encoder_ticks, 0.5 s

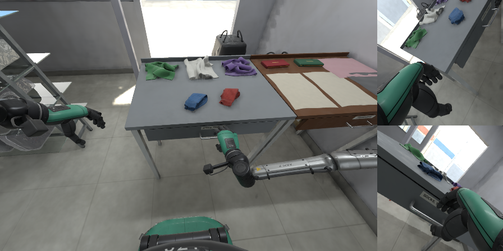R joints 77 57 -123 124 -30 -73 118, 465 -169 767, 55 1 -83, 83 1 55, 40, tips 15 20 124, 21 74 126, 4 74 126, -13 75 121, -28 77 109. L joints 104 93 -103 127 82 -47 6, 437 289 903, 0 0 -100, -87 50 0, 60, tips 15 -10 125, 21 -84 125, 4 -84 125, -12 -85 121, -28 -87 109. Torso joints 223. Base. Head -5 42. Camera 147 -7 1268, 63 -6 -77, -9 -100 1
2930,2697,653,3455,1706,1214,3392,40,15,20,124,21,74,126,4,74,126,-13,75,121,-28,77,109,3231,3101,877,3490,2980,1509,2116,60,15,-10,125,21,-84,125,4,-84,125,-12,-85,121,-28,-87,109,223,0,0,2048,1991,2527

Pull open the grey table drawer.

2915,2675,658,3430,1694,1205,3404,40,15,19,124,21,74,126,4,75,126,-13,75,121,-28,77,109,3229,3103,879,3478,2990,1511,2100,60,15,-9,125,21,-84,125,4,-84,125,-12,-84,121,-28,-87,109,223,0,0,2048,1991,2528
